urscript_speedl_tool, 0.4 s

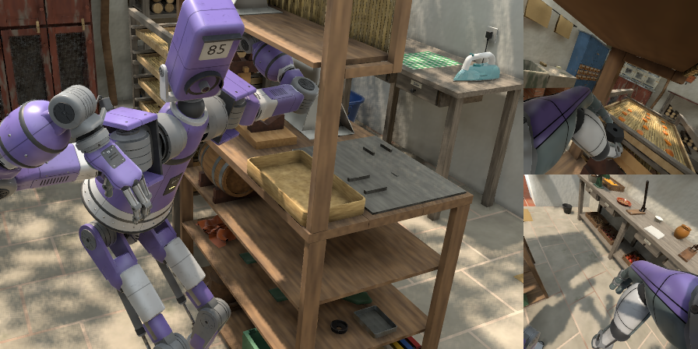R -247 605 1073, -5 97 25, 85 17 -50, 80, tips 15 -1 124, 21 95 125, 4 94 125, -12 95 122. L -89 564 2254, 7 46 89, 96 20 -19, 19, tips 15 -23 124, 15 -72 125, 6 -43 74, -10 -40 66. Base. Camera 864, 2 44 90, 100 -5 0

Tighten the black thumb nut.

speedl(in_tool([0.000, 0.000, 0.000, 0.00, 0.00, 0.00]), a=5) # right
rq_move(42) # right
set_thumb([0.000, 0.000, 0.000]) # right
set_index([0.000, 0.000, 0.000]) # right
set_middle([0.000, 0.000, 0.000]) # right
set_ring([0.000, 0.000, 0.000]) # right
speedl(in_tool([-0.002, -0.001, 0.002, -0.14, 0.03, 0.07]), a=5) # left
rq_move(255) # left
set_thumb([0.008, -0.066, -0.020]) # left
set_index([0.011, 0.064, -0.020]) # left
set_middle([0.000, 0.001, -0.011]) # left
set_ring([0.000, -0.001, -0.011]) # left
set_base([0.000, 0.000, 0.000])
